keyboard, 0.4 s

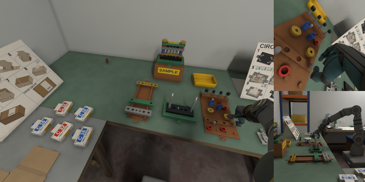R 451 505 337, 13 99 -5, 40 0 92, 10, tips 14 23 91, 14 55 92, 5 36 62. Base. Camera 1345, 0 69 73, 100 0 0

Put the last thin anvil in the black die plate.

> f20
